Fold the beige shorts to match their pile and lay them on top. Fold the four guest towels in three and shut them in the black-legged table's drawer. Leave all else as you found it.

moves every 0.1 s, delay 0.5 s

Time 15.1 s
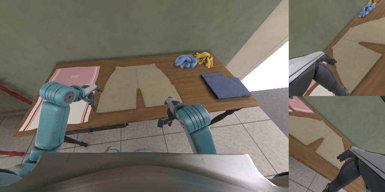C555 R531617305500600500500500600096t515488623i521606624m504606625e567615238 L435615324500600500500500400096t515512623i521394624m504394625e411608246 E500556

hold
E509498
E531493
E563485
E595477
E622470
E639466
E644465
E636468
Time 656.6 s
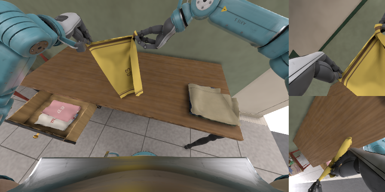C555 R494547355400500508501600509000t518543625i522555627m503544622e596535303 L444550353500584555501555416000t515456624i522450626m504454625e387563282 E500555

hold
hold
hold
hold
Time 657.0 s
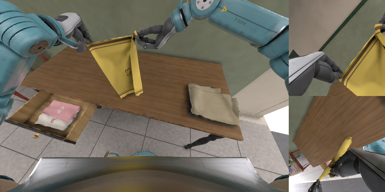C555 R494547355400500508501600509000t518543625i522555627m503544622e596535303 L444550353500584555501555416000t515456624i522450626m504454625e387563282 E500555

R502497494 L501497494498500500500
R504494488 L502494489496500500500
R505491486 L503492487495500501500e501489506
R505492485 L504493487495500501500
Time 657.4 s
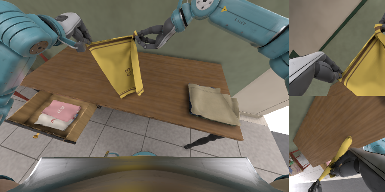C555 R494547355400500508501600509000t518543625i522555627m503544622e596535303 L444550353500584555501555416000t515456624i522450626m504454625e387563282 E500555

R505495485 L504495486495500500500
R506498484 L505498484494500500500
R507498483 L505498484494500501500
R507499482499500500500 L506499484494500501500e502488506
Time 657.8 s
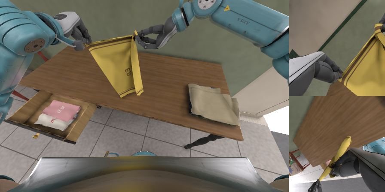C555 R495545352400500508501600509000t518543625i523555627m503544622e598534301 L444548350500586552501552414000t515456624i522450626m504454625e388561284 E500555

R508506484496500501500 L507505485495500500500e498487502
R508513486494500501500 L506512487496499500500e494490498
R507515494494500501500 L505515495e495495497
R505512502494501501500 L503513503498500500500e496498497
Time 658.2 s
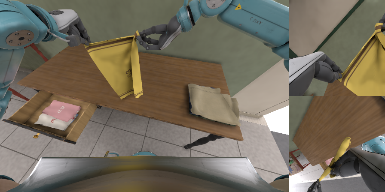C555 R497543346400500508501600509000t518543625i523555627m503544622e603533299 L447547344500589545501545411000t515456624i522450626m504454625e390558287 E500555

R504511506494501500500 L502512507e499502498
R503511508494501500500 L502511509498500500500e501504500
R503511512494502501500 L502510512
R503510515493503501500 L502510515498500500500
